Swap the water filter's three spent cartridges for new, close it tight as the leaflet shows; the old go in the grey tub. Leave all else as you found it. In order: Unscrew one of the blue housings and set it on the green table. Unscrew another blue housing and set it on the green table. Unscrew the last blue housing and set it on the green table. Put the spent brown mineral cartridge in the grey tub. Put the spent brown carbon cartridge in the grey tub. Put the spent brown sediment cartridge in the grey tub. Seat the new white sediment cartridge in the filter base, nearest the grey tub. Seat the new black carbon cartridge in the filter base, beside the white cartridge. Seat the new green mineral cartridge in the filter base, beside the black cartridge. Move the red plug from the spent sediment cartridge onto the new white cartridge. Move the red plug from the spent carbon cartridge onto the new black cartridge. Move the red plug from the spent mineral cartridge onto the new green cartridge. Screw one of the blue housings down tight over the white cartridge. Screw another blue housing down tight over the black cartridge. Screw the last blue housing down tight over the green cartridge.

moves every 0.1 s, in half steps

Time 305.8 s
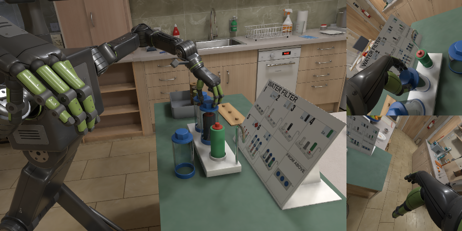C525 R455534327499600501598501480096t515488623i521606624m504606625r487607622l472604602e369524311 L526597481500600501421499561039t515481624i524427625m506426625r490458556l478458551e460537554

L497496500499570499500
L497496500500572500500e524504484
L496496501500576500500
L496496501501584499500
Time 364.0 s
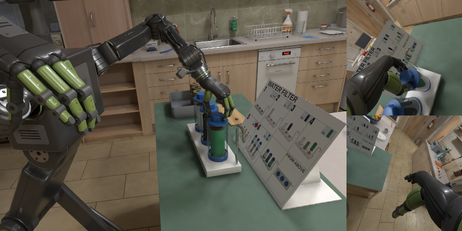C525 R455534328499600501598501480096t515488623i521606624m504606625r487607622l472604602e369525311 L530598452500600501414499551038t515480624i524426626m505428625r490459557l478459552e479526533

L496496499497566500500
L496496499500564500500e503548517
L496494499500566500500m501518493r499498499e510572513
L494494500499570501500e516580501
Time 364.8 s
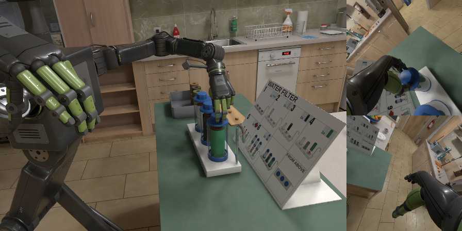C525 R455534327499600501598501480096t515488623i521606624m504606625r487607622l472604602e369525310 L530598452500600500493500600038t516480624i524426626m505428625r490457556l478458551e482546534

L493494501501532501500
L493494501501532501500
L493494501500534503500
L492494503500534503500
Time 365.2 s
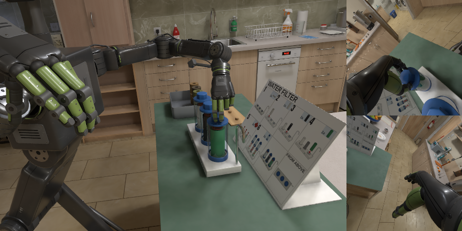C525 R455534327499600501598501480096t515488623i521606624m504606625r487607622l472604602e369525310 L531598452500600500517499599038t518480624i524426626m505428625r490457556l478458551e485548529

L492494503499530501500
L492494503500522503500t499466489i498521494
L490494504500516503500
L490494504500514503500e504492487
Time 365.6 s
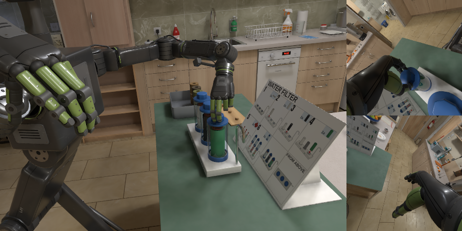C525 R455534327499600501598501480096t515488623i521606624m504606625r487607622l472604602e369525310 L531598452501600500533500594038t519480624i523426626m505429625r490457556l478458551e487549526

L492494506500512503500t497466489m501517494e506496489
L492494506501512501500e507502487
L492494506501512501500e507502487
L492494506500514503500t496466488e507498484
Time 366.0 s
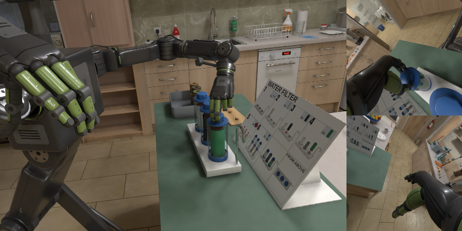C525 R455534327499600501598501480096t515488623i521606624m504606625r487607622l472604602e369525310 L531598452501600500540499592038t519480624i523426626m505429625r490457556l478458551e488549524

L492494506500514503500
L492494506501512501500t495466488
L493494504501512501500
L497498503500500500500
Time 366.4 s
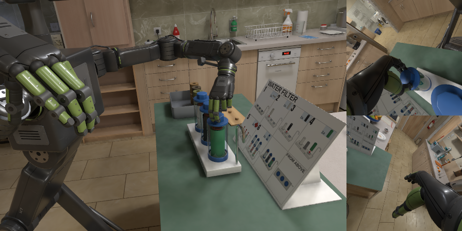C525 R455534327499600501598501481096t515488623i521606624m504606625r487607622l472604602e369525311 L530598452501600500546499589038t519480624i523426626m505428626r490457556l478458551e489549522

Lt494466489
hold
hold
hold
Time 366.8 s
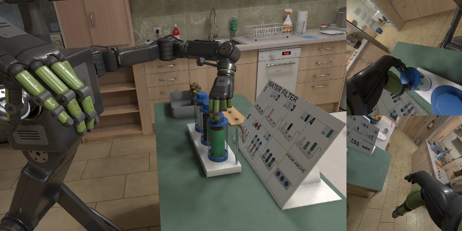C525 R455534327499600501598501481096t515488623i521606624m504606625r487607622l472604602e369525311 L531598452502600500544500590038t518480624i523426626m505429626r490457556l478458551e489549523

L496498504501508501500
L496498504501514501500t493466488
L496498504500518503500
L497498503500498500500
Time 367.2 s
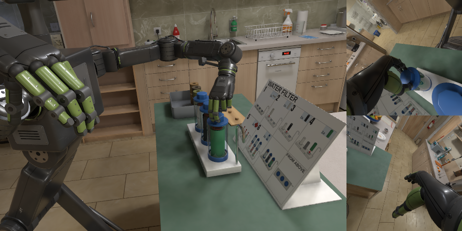C525 R455534327499600501598501480096t515488623i521606624m504606625r487607622l472604602e369525311 L531598452502600500549499587038t519480624i523426626m505429625r490457556l478458551e490549521

L497498503t490466488
hold
hold
hold
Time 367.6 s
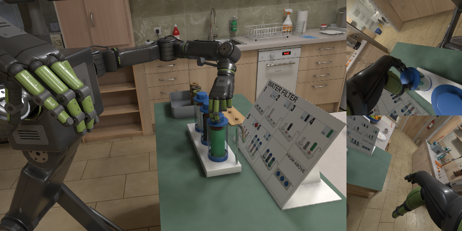C525 R455534327499600501598501481096t515488623i521606624m504606625r487607622l472604602e369525311 L531598452502600500546499589038t518481624i523426626m505429626r490457556l478458551e489549522

Lt495472492i499517496m500513495
Lt496489498i500506499m501505498
Lt500501500i500499500m500499500
L497498503500502500500t500503500i500497500m500497500
Lt499505500i500496500m500495500
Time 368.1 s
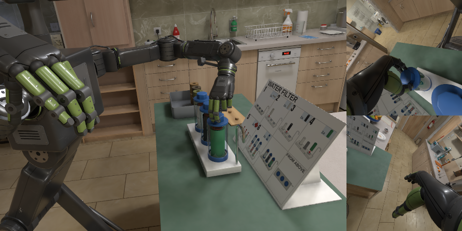C525 R455534327499600501598501480096t515488623i521606624m504606625r487607622l472604602e370525311 L531598452502600500546499589042t520483624i523424626m505427626r490457556l478458551e489549522

L497496503t497514500i500485500m500484500r500501502l500501501
L499484501t497514500m501483500r500502506l501502505
L497466503t497510500i500491500m501488500r500502504l500501504
L493438507500496500500t498503500m501496500r500502507l501501503
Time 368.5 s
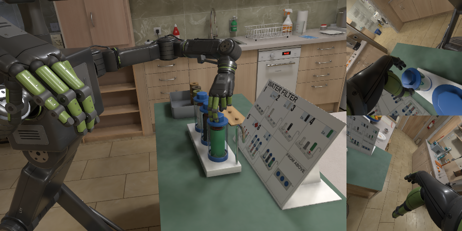C525 R455534327499600501598501481096t515488623i521606624m504606625r487607622l472604602e370525311 L530595452502600500546499589071t516496625i523410626m506410626r490459560l478460555e489548522

L483416517499486501500l501502503e486462526
L458414540499466501500t499499500m500501500r500501505e458456568
L435424562500444503500l501501502
L423436575500432503500l500500501
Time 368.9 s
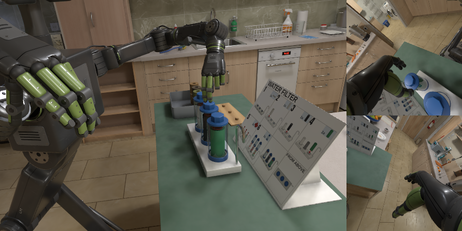C525 R455534327499600501598501481096t515488623i521606624m504606625r487607622l472604602e369525311 L523578459501600501523499597071t515496625i523410626m506410626r490460565l479462558e480540536

L423440575499430501500l500499501
L430450568499436501500
L441458557497444503500l500499501
L459468538499460504500
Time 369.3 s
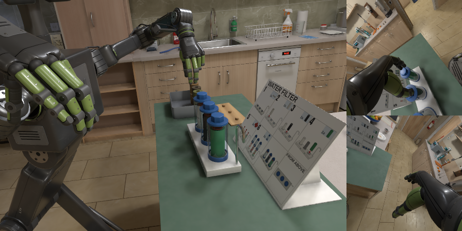C525 R455534328499600501598501481096t515488623i521606624m504606625r487607622l472604602e369524311 L507566474501600500474501597071t515496625i523410626m506411626r490460566l478461559e459539555

L475480523500476503500
L487492510501490501500
hold
hold
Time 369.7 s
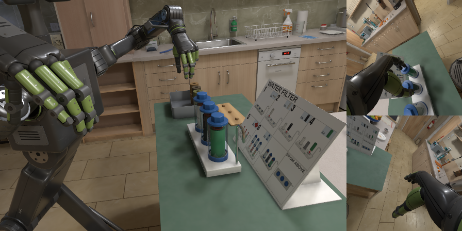C525 R455534327499600501598501480096t515488623i521606624m504606625r487607622l472604602e369524311 L504564477500600500464500593071t515496625i523410626m506411626r490460566l478461559e455540558

hold
hold
hold
hold
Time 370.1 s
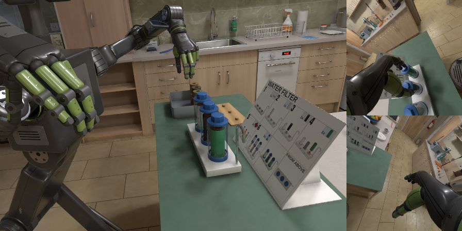C525 R455534327499600501598501480096t515488623i521606624m504606625r487607622l472604602e369524311 L504564477500600500464500593071t515496625i523410626m506411626r490460566l478461559e455540558

hold
hold
hold
hold
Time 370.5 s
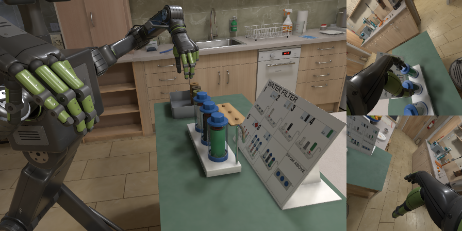C525 R455534327499600501598501480096t515488623i521606624m504606625r487607622l472604602e369524311 L504564477500600500464500593071t515496625i523410626m506411626r490460566l478461559e455540557

done
